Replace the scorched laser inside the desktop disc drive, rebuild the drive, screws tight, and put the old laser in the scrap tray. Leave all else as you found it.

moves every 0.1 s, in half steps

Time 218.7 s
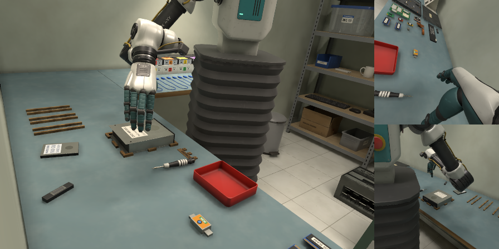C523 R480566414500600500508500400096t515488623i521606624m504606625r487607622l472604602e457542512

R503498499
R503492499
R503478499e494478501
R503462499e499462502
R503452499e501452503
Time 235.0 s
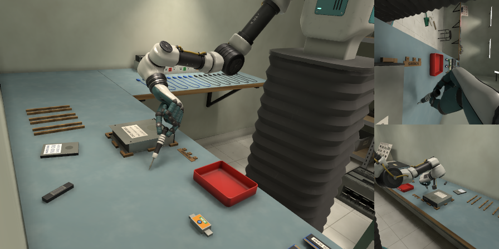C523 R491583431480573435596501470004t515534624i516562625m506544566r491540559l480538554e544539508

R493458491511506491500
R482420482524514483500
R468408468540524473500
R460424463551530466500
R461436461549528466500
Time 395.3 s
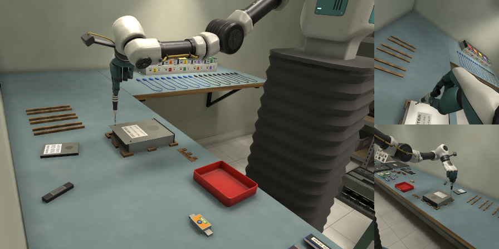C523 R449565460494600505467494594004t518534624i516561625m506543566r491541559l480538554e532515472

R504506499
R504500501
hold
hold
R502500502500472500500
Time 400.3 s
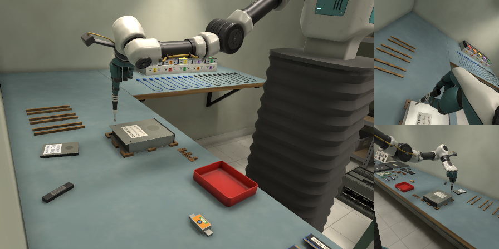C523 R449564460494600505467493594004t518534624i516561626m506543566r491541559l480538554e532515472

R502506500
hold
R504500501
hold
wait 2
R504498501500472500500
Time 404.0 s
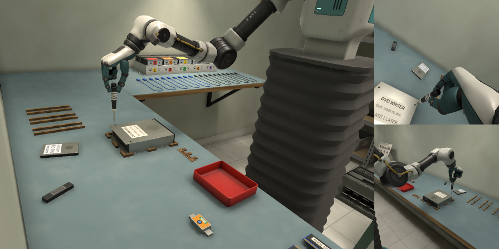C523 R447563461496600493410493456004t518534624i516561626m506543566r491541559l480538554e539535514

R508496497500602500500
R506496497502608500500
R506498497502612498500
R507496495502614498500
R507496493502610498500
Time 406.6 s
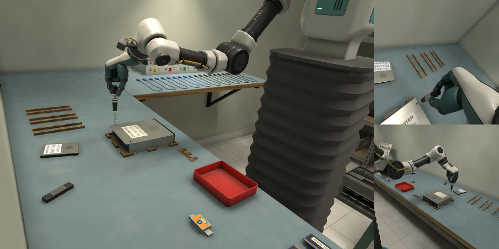C523 R448565461492600499408493538004t518534624i516561625m506543566r491541559l480538554e543536492

R498500502500388500500
R498500502500392500500
R498500500500398500500
R498500498498400500500
R498500498498404500500
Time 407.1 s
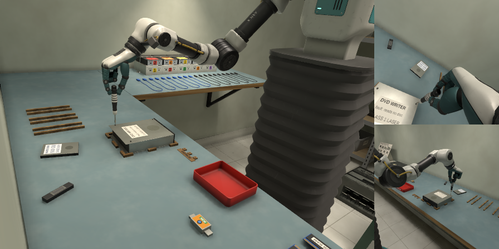C523 R447565461496600494416494446003t518534624i516561625m506543566r491541559l480538554e538535516

R498500498498406500500
R498500498500408500500
R499500496498416500500
R501498496498428500500
R501498496498442500500
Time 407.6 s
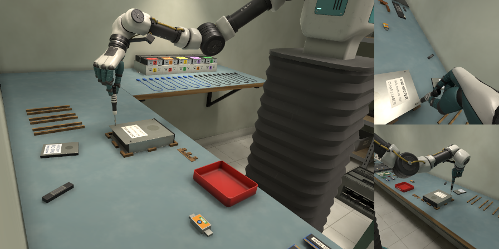C523 R446565461502600492477493403003t518534624i516561626m506543566r491541559l480538554e524522515

R502500496500446498500
R504498497500454498500
R506492497500474500500
R504488501500498500500
R503488504500524500500
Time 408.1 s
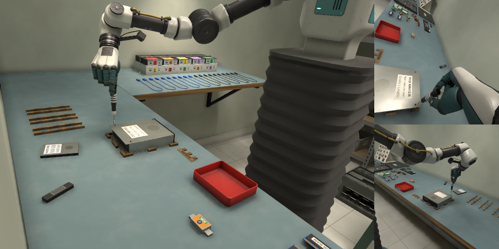C523 R446565460504600493506493400004t518534624i516561626m506543566r491541559l480538554e517512505

R505488505500544500500
R508490503500552500500
R506492501500556500500
R506494503500570500500
R506496501500584502500
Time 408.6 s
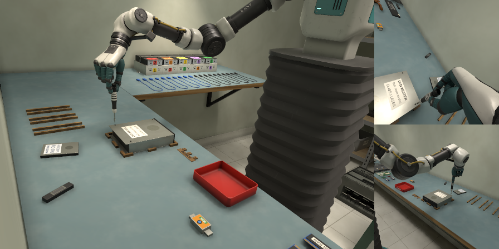C523 R447563461501600492458494409004t518534624i516561626m506543566r491541559l480538554e527525518

R508496501500590502500
R508494499500594500500
R508494499500596500500
R508496499500598500500
R506496499500600500500
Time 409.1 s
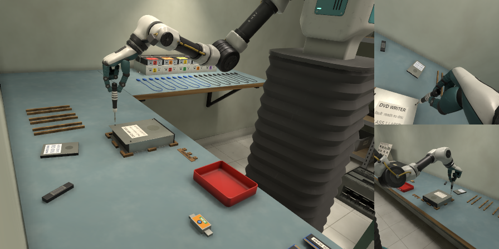C523 R448563461495600493404493471004t518534624i516561626m506543566r491541559l480538554e541537511

R506496497502606500500
R507498495502614498500
R507496495502616498500
R507494493502612500500
R507494493502598500500
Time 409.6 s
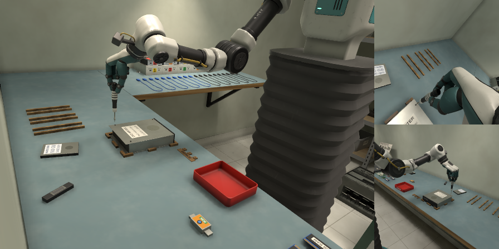C523 R449563461492600500424493564004t518534624i516561626m506543566r491541559l480538554e541531484

R505496495502582498500
R504494497502572498500
R504494499502550498500
R504494501500522500500
hold
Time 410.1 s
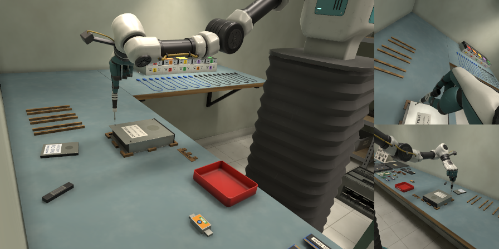C523 R449562460494600505467493594004t518534624i516561626m506543566r491541559l480538554e532515472

hold
R504502501
R504510501
R504512501
R504506501
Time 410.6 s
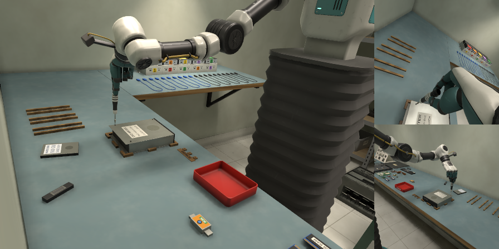C523 R449565460494600505467493594004t518534624i516561626m506543566r491541559l480538554e532516472

hold
R504498499
hold
R502498500
R502498500500496500500
R502498502500474500500
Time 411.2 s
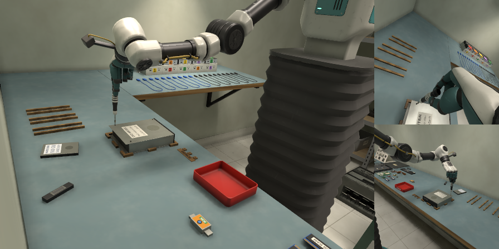C523 R449565460494600505464493593004t518534624i516561626m506543566r491541559l480538554e532516472

R503498504500448500500
R503498506502436500500
R503498506500424500500
R499500504500406500500
R499500504500390500500
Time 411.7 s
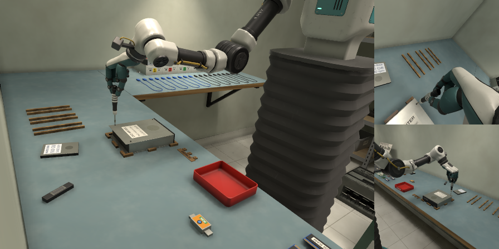C523 R448565461492600500412493548003t518534624i516561626m506543566r491541559l480538554e542533487

R498498504500384502500
R498498504500386502500
R498498502500392502500
R498498500500400500500
R498498498500400500500
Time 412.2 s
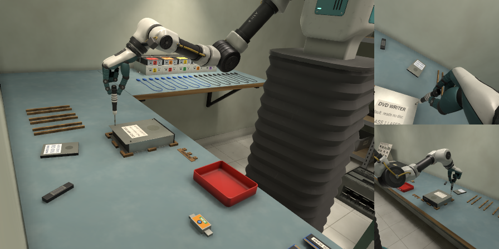C523 R447565461495600494411493454004t518534624i516561626m506543566r491541559l480538554e540537512

R498498498498402500500
R498498498498406500500
R498500498498408498500
R499498496498416498500
R499498496498430500500
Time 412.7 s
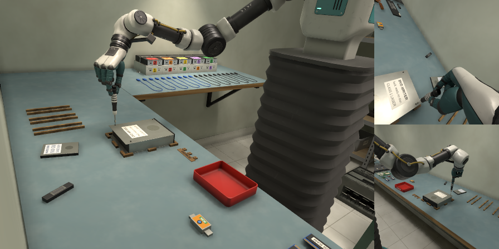C523 R446565461502600492472493404004t518534624i516561626m506543566r491541559l480538554e526524517

R501498496500442500500
R502498496500448500500
R504496497500454500500
R504492499500474500500
R504490501500496500500
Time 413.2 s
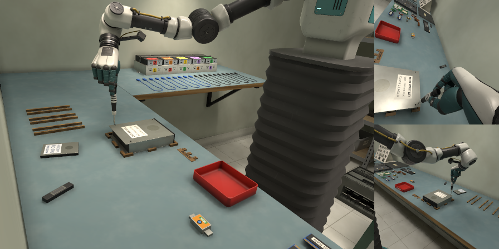C523 R446565460505600493507493401004t518534624i516561626m506543566r491541559l480538554e516511505

R503488504500524502500
R505490505500544502500
R507490505500552500500
R506490501500558500500
R504494501500572500500
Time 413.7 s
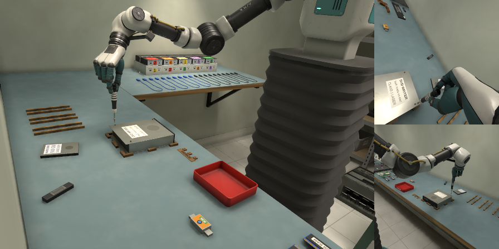C523 R446563461501600492465493406004t518534624i516561626m506543566r491541559l480538554e525523516

R506496501500584500500
R508496501500590500500
R508494501500592502500
R508496501500596502500
R508496499500598500500
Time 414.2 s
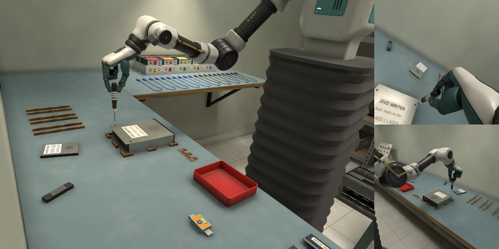C523 R448563462495600493407492463004t518534624i516561626m506543566r491541559l480538554e539535515

R508496497500602500500
R506496497502606500500
R506496497502612498500
R507496495502614498500
R507496493502612500500
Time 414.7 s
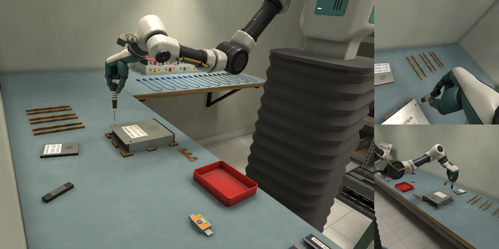C523 R449563461492600500418493557004t518534624i516561626m506543566r491541559l480538554e542534490

R507494493502598500500
R505494495502582498500
R504494497502572498500
R504492499502550498500
hold
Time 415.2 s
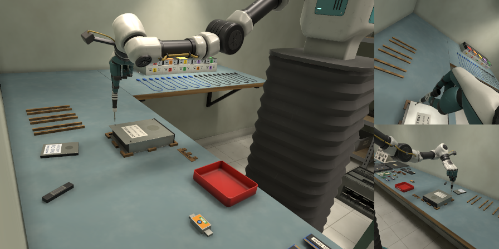C523 R449562460494600506466492594004t518534624i516561626m506543566r491541559l480538554e532516472

R506496501500504500500
hold
R504496501
R502500500
R502510500
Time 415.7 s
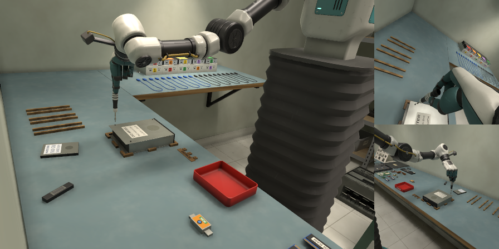C523 R449563460494600506467493594004t518534624i516561626m506543566r491541559l480538554e532515472

R502512500
R504508501
hold
hold
hold
hold
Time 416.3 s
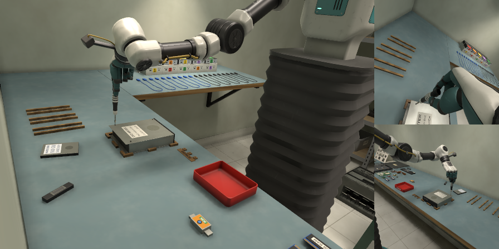C523 R449565460494600506467493594004t518534624i516561626m506543566r491541559l480538554e532515472

R502500502500472500500
R502500502500446500500
R503500506500434500500
R501500506500420500500
R499500506500404500500
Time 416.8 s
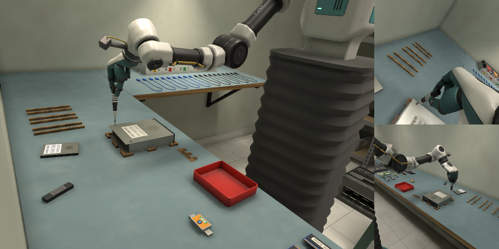C523 R449565461492600502428493569003t518534624i516561626m506543566r491541559l480538554e540529482

R499500504500390500500
R499500504500386500500
R498500504500388502500
R498500502500392502500
R498500500500396500500
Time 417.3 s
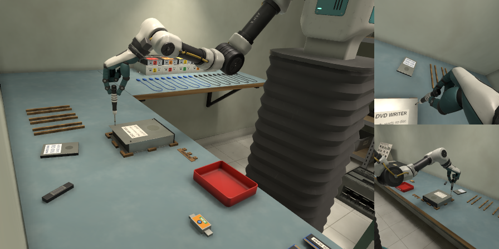C523 R447565462494600495402493479003t518534624i516561626m506543566r491541559l480538554e542538508

R498500498500400500500
R498500498498402500500
R499500496498406500500
R498500498500410500500
R499500496500418500500
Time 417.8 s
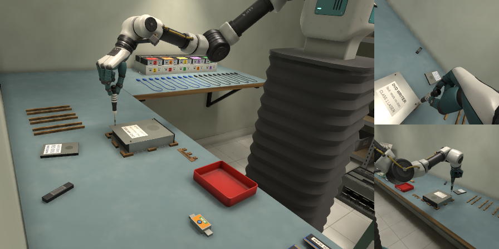C523 R447565461499600493452493412003t518534624i516561626m506543566r491541559l480538554e529527519

R501500496498428500500
R501500496498438498500
R502498498500444500500
R504494497500460500500
R506490499500482500500
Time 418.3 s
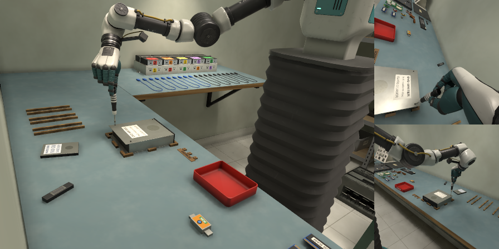C523 R446565460503600493503493400003t518534624i516561626m506543566r491541559l480538554e518513506

R506486501
R504480502
R504482501
hold
hold
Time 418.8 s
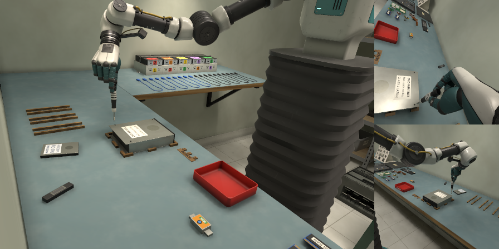C523 R446563460504600493505493400004t518534624i516561626m506543566r491541559l480538554e517513507

hold
hold
R509494507500520500500
R515490512500538500500
R520490515500546500500
R521488513498546500500
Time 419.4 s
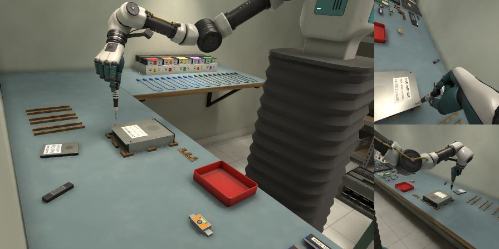C523 R448562462502600493483493402004t518534624i516561626m506543566r491541559l480538554e523521517

R523492511498550500500
R528494516500562500500
R538496521500572500500
R543494524500578500500
R543494524498584500500
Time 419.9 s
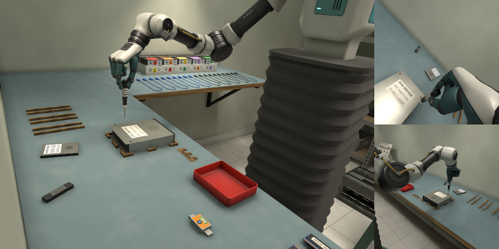C523 R456561467498600492432493427004t518534624i516561626m506543566r491541559l480538554e537531533

R543494524498590500500
R547498526500596500500
R549498526502602500500
R551502527502608498500
R555502527500612498500
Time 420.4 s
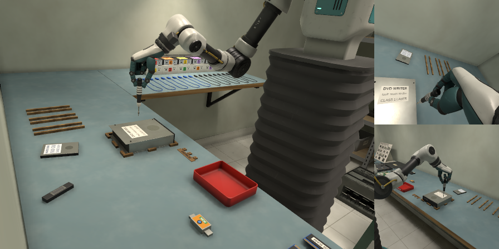C523 R467560475491600496401492506004t518534624i516561626m506543566r491541559l480538554e556545520

R559508530502612498500
R558510532502608498500
R542508521502576498500
R519502508
hold
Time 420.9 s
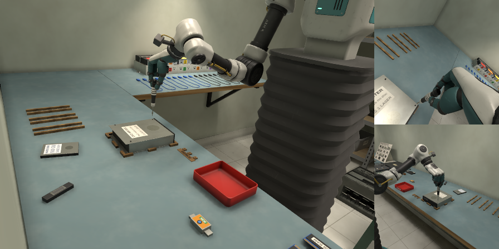C523 R478562481491600502430492571004t518534624i516561626m506543566r491541559l480538554e562547504

R502498498500502498500
R502498498500502498500
hold
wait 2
R502498498
R500498498
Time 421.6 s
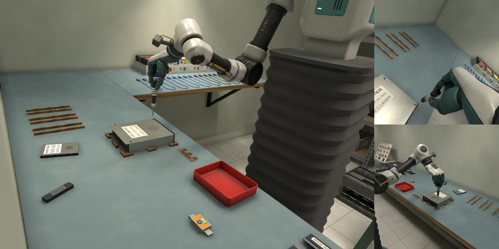C523 R478563481492600503431492572004t518534624i516561626m506543566r491541559l480538554e562547503

hold
hold
hold
R502506498
R504514499500498500500
R504514499
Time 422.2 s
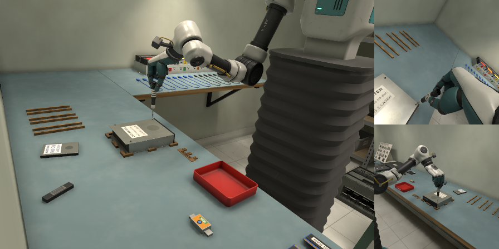C523 R478565481492600503431492572004t518534624i516561626m506543566r491541559l480538554e562547503

R502506498
R502502498
hold
hold
R502496500
R502490500
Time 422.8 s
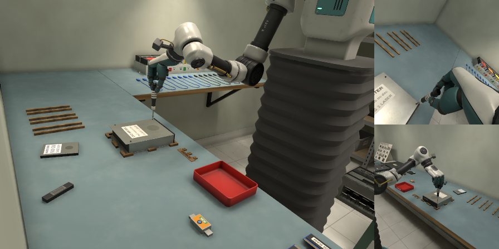C523 R478565481492600503430493571004t518534624i516561626m506543566r491541559l480538554e562547504

hold
R500494498
R502500498
R502502498
R502502498
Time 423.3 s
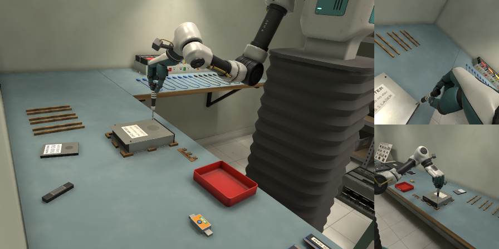C523 R478565481492600503430493571004t518534624i516561626m506543566r491541559l480538554e562547504

hold
hold
R502500498t498509497i501490497m500500507r500500506l499501504
Rt500520493i503480492m500500504r499500503l499502502
R502502498t501529487i505471486m500501500r499501499l500501500
R502504500i505471487m500500497r500500497l501501497
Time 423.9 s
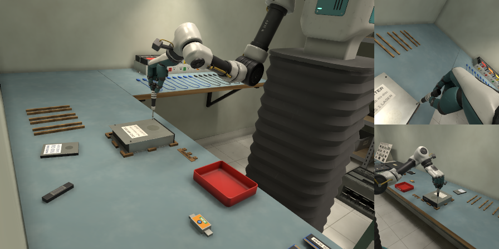C523 R478566481492600503430492571003t517535624i516561625m507544569r490541561l479539556e562547503

R502506500i505472487m500500497r500500497
R502508498t502528488m500500497r500501497l500501498
R502508498t502527488m500500497r500501497l500500498
hold
Rm500501497r500501498l500501498
hold
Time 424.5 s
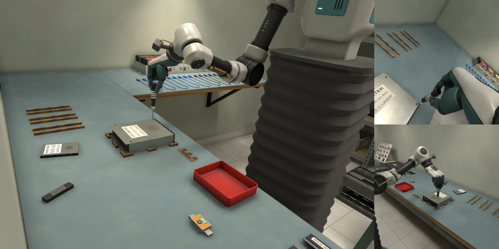C523 R478566481491600503430492571002t517535624i516561625m507544565r490542557l479540552e562547504

Rl502498502
Rl501498502
Rl501498502
hold
hold
Rl501500501
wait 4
R502510498
R502510498500498498500
R504510501500482498500
R502510502500462500500
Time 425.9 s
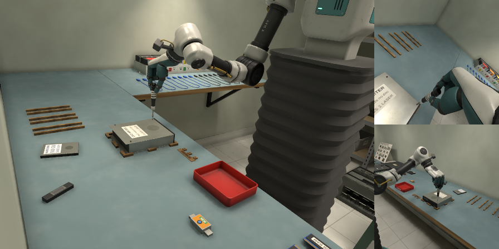C523 R478566481491600502427492568003t517535624i516561625m507545563r490543557l480538554e563547505

R502510502500454500500
R502510502500452498500
R502512502500450498500
R502512500500450498500
R502510500500452498500
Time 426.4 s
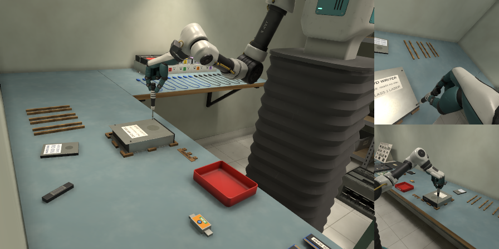C523 R478566481491600498405492531002t520536624i516561625m507545563r490543557l480538554e566548520

R500510500502452498500
R500512500502452498500
R500512500500450498500
R500510500500450498500
R500510500500454498500
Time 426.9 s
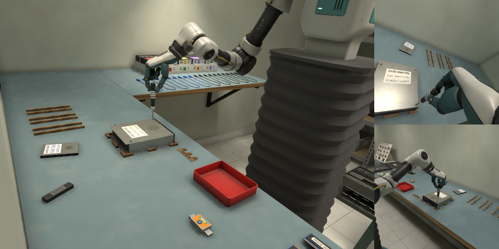C523 R477566482492600495401491489002t523536623i515561625m507545563r490543557l480538554e562542539

R502510498500470498500
hold
hold
hold
hold
